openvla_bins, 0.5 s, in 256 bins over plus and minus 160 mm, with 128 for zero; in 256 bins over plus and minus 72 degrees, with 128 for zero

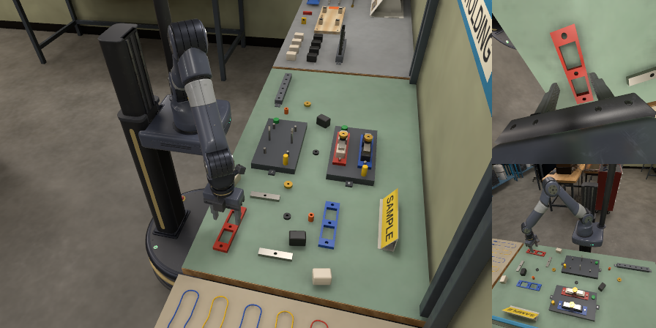R -59 164 1190, 6 74 67, 94 18 -29, 62. Base. Camera 1816, -6 -74 -67

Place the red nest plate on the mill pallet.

135 142 142 128 127 127 143 128 128 128
